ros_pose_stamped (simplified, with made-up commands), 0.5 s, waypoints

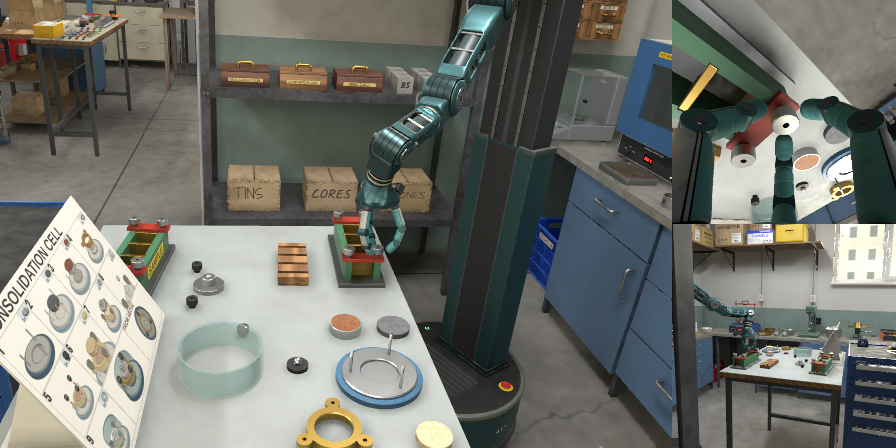R 560 190 935, 6 24 -97, 24 94 25, 36, tips 0 -27 153, 23 13 152, -23 13 153. Base. Camera 1358 1082 1538, -55 -72 -42, -81 58 7
pose: {position: {x: 0.5602, y: 0.1895, z: 0.9347}, orientation: {x: 0.125, y: 0.984, z: 0.123, w: 0.015}}
gripper: {position: 0.0362}
thumb: {thumb_x: 0.0000, thumb_y: -0.0268, thumb_z: 0.1528}
index: {index_x: 0.0229, index_y: 0.0132, index_z: 0.1524}
middle: {middle_x: -0.0225, middle_y: 0.0130, middle_z: 0.1527}
base: {forward: 0.0000, left: 0.0000, turn_left: 0.000}

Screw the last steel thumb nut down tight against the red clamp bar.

pose: {position: {x: 0.5604, y: 0.1903, z: 0.9349}, orientation: {x: -0.450, y: 0.884, z: 0.110, w: -0.057}}
gripper: {position: 0.0358}
index: {index_x: 0.0224, index_y: 0.0128, index_z: 0.1523}
middle: {middle_x: -0.0226, middle_y: 0.0129, middle_z: 0.1527}
